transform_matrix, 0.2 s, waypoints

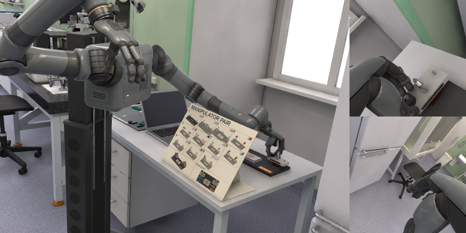R 336 -448 532, 0 1 -100, 98 -19 0, 96, tips 17 -13 122, 29 106 123, 6 107 125, -18 107 121. L 659 392 63, 0 0 -100, -72 -69 0, 27, tips 17 -24 123, 25 -67 124, 6 -67 124, -13 -42 62. Base. Camera 819 -1221 715, -37 88 -31, 91 41 7
right matrix: 0.189 0.982 -0.001 0.336 0.982 -0.189 0.005 -0.448 0.005 -0.002 -1.000 0.532; gripper: 0.096; thumb: 0.017 -0.013 0.122; index: 0.029 0.106 0.123; middle: 0.006 0.107 0.125; ring: -0.018 0.107 0.121
left matrix: 0.690 -0.724 0.003 0.659 -0.724 -0.690 -0.001 0.392 0.003 -0.001 -1.000 0.063; gripper: 0.027; thumb: 0.017 -0.024 0.123; index: 0.025 -0.067 0.124; middle: 0.006 -0.067 0.124; ring: -0.013 -0.042 0.062
base: 0.000 0.000 0.000

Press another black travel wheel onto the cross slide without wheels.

right matrix: 0.189 0.982 -0.002 0.337 0.982 -0.189 0.005 -0.447 0.005 -0.003 -1.000 0.531; index: 0.029 0.106 0.124
left matrix: 0.691 -0.723 -0.001 0.659 -0.723 -0.691 -0.002 0.392 0.001 0.002 -1.000 0.066; gripper: 0.030; thumb: 0.017 -0.025 0.123; index: 0.026 -0.073 0.125; middle: 0.006 -0.068 0.124; ring: -0.013 -0.041 0.066
